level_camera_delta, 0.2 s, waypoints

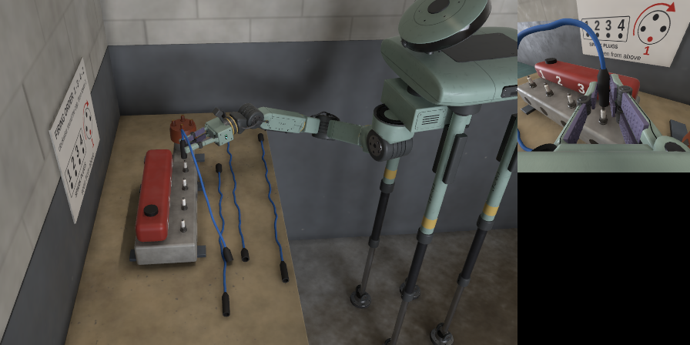R -214 912 1356, -82 14 -56, -56 0 83, 18. Base. Camera 1091, 1 60 80, 100 -2 0

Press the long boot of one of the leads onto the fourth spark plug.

R502508500502500500482 B499500500
